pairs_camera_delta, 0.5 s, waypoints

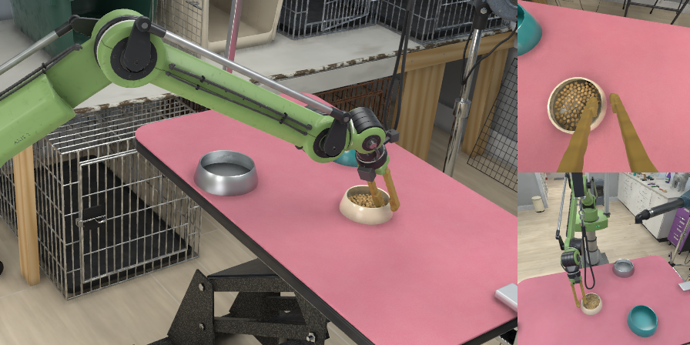R 299 69 2020, 30 62 72, 83 21 -52, 24. Camera 1071, 8 -87 -49

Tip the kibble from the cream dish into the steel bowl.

position x=+5 y=+10 z=+12 rotation rx=+0.0 ry=+0.0 rz=+0.0
